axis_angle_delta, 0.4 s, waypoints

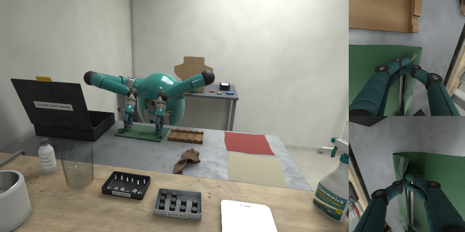R 505 -97 36, 56 1 -83, -83 0 -56, 0, tips 0 -6 146, 12 5 147, -12 4 148. L 509 105 35, 56 0 -83, 83 1 56, 0, tips 0 6 146, 12 -1 146, -12 -5 148. Base. Camera 1723 395 621, -92 -15 -36, -17 99 3

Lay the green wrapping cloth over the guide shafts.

right position: -0.4 0.0 -0.1; rotation: -0.29 0.96 0.00 0.7; thumb: 0.0 1.8 -1.0; index: 0.0 -1.5 -0.7; middle: 0.0 -1.6 -0.8
left position: -0.4 0.1 0.0; rotation: 0.28 0.96 -0.08 0.3; thumb: 0.0 -0.8 -0.3; index: 0.0 0.3 -0.2; middle: 0.0 0.8 -0.3
base: 0.0 0.0 0.0
